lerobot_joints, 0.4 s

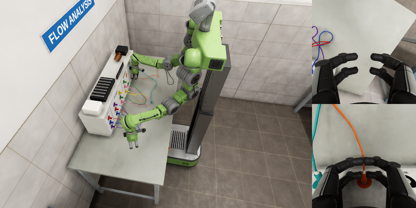R joints 8 9 33 53 147 107 47, 568 -258 53, 11 0 -99, -1 100 0, 0, tips 18 -6 131, 18 4 131, -18 11 130, -18 -11 130. L joints 46 -15 76 49 124 144 11, 370 497 195, 0 -1 -100, -40 92 -1, 26, tips 18 21 131, 18 -21 130, -18 -21 131, -18 21 131. Torso joints 847. Base. Camera 125 1012 1284, 11 -62 -78, -98 -18 0
{"right_j1.pos": 7.6, "right_j2.pos": 8.5, "right_j3.pos": 32.6, "right_j4.pos": 53.1, "right_j5.pos": 146.8, "right_j6.pos": 107.2, "right_j7.pos": 47.5, "right_grip.pos": 0, "right_thumb_x.pos": 18.1, "right_thumb_y.pos": -6.2, "right_thumb_z.pos": 130.5, "right_index_x.pos": 18.4, "right_index_y.pos": 4.4, "right_index_z.pos": 130.7, "right_middle_x.pos": -18.4, "right_middle_y.pos": 10.8, "right_middle_z.pos": 129.6, "right_ring_x.pos": -18.4, "right_ring_y.pos": -11.1, "right_ring_z.pos": 129.5, "left_j1.pos": 45.7, "left_j2.pos": -15.0, "left_j3.pos": 76.2, "left_j4.pos": 49.4, "left_j5.pos": 123.6, "left_j6.pos": 143.6, "left_j7.pos": 11.1, "left_grip.pos": 21, "left_thumb_x.pos": 18.5, "left_thumb_y.pos": 21.1, "left_thumb_z.pos": 131.0, "left_index_x.pos": 18.4, "left_index_y.pos": -21.0, "left_index_z.pos": 130.3, "left_middle_x.pos": -18.4, "left_middle_y.pos": -21.0, "left_middle_z.pos": 131.0, "left_ring_x.pos": -18.4, "left_ring_y.pos": 21.1, "left_ring_z.pos": 130.7, "t1.pos": 847.5, "forward.pos": 0.0, "left.pos": 0.0, "turn_left.pos": 0.0}

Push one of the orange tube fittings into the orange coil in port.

{"right_j1.pos": 7.4, "right_j2.pos": 11.3, "right_j3.pos": 31.4, "right_j4.pos": 51.2, "right_j5.pos": 147.2, "right_j6.pos": 106.1, "right_j7.pos": 48.0, "right_grip.pos": 0, "right_thumb_x.pos": 18.1, "right_thumb_y.pos": 21.4, "right_thumb_z.pos": 104.4, "right_index_x.pos": 18.4, "right_index_y.pos": -33.4, "right_index_z.pos": 87.8, "right_middle_x.pos": -18.4, "right_middle_y.pos": -26.1, "right_middle_z.pos": 93.7, "right_ring_x.pos": -18.4, "right_ring_y.pos": 25.2, "right_ring_z.pos": 94.1, "left_j1.pos": 45.4, "left_j2.pos": -14.4, "left_j3.pos": 75.7, "left_j4.pos": 49.1, "left_j5.pos": 123.6, "left_j6.pos": 143.4, "left_j7.pos": 11.5, "left_grip.pos": 21, "left_thumb_x.pos": 18.5, "left_thumb_y.pos": 21.0, "left_thumb_z.pos": 131.0, "left_index_x.pos": 18.4, "left_index_y.pos": -21.5, "left_index_z.pos": 130.4, "left_middle_x.pos": -18.4, "left_middle_y.pos": -21.4, "left_middle_z.pos": 131.0, "left_ring_x.pos": -18.4, "left_ring_y.pos": 21.4, "left_ring_z.pos": 130.6, "t1.pos": 847.5, "forward.pos": 0.0, "left.pos": 0.0, "turn_left.pos": 0.0}
